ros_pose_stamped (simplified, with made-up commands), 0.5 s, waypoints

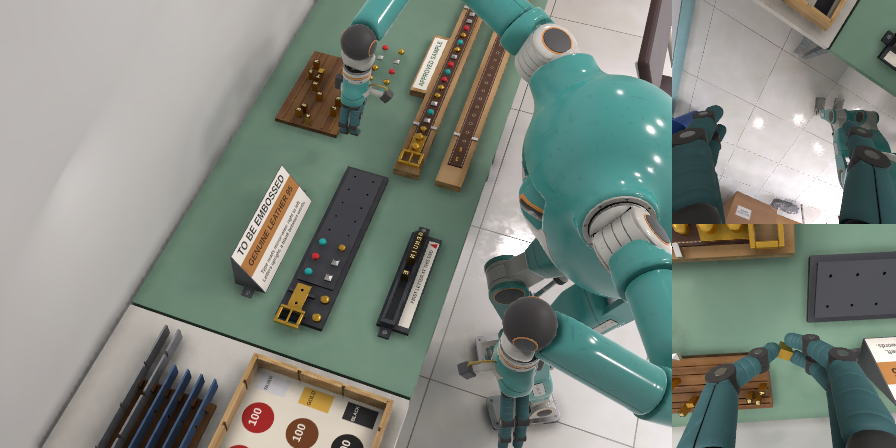R 484 -254 100, 2 2 -100, 43 90 3, 7, tips 0 -13 145, 12 9 146, -12 13 147. L 330 480 234, 0 0 -100, 0 -100 0, 126, tips 0 75 145, 12 -74 147, -12 -74 147. Base. Camera 634 978 1394, -5 -60 -80, -100 9 0
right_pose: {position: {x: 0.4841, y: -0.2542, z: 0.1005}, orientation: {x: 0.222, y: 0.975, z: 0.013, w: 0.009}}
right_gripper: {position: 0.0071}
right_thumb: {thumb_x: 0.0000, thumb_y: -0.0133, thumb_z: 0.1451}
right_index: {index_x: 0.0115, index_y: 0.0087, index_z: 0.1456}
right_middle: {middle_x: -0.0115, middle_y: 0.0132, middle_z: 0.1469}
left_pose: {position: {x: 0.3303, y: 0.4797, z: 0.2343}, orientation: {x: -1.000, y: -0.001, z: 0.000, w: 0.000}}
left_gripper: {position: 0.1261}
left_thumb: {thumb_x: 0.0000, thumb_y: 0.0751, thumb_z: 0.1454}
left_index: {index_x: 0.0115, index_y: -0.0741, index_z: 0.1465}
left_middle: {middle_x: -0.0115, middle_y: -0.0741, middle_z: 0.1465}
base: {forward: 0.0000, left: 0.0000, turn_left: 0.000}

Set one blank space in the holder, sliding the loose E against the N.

right_pose: {position: {x: 0.4559, y: -0.0866, z: 0.0973}, orientation: {x: 0.480, y: 0.877, z: 0.008, w: 0.010}}
right_gripper: {position: 0.0000}
right_thumb: {thumb_x: 0.0000, thumb_y: -0.0100, thumb_z: 0.1435}
right_index: {index_x: 0.0115, index_y: 0.0086, index_z: 0.1456}
right_middle: {middle_x: -0.0115, middle_y: 0.0085, middle_z: 0.1453}
left_pose: {position: {x: 0.3303, y: 0.4796, z: 0.2344}, orientation: {x: -1.000, y: -0.001, z: 0.000, w: 0.000}}
base: {forward: -0.0001, left: -0.0001, turn_left: 0.000}
